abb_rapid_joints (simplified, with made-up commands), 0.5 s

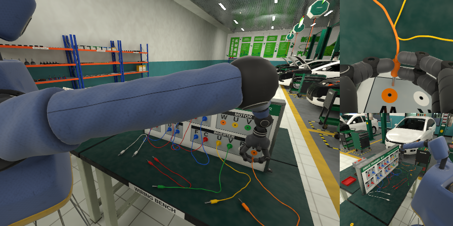R joints 105 30 -129 65 -58 24 9, 1007 -358 103, 11 7 -99, -49 87 0, 4, tips 0 -15 160, 15 11 160, -15 13 161. Torso joints 718. Base. Camera 221 -688 642, 53 78 -34, 83 -56 1
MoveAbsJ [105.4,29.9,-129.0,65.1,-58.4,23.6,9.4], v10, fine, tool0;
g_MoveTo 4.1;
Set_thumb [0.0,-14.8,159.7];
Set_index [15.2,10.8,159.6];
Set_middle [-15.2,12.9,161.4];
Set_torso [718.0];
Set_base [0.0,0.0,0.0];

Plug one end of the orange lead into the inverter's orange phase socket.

MoveAbsJ [103.3,25.9,-127.3,57.0,-63.8,26.2,5.8], v80, fine, tool0;
g_MoveTo 0.0;
Set_thumb [0.0,1.8,149.1];
Set_index [15.2,0.2,153.1];
Set_middle [-15.2,-2.6,152.8];
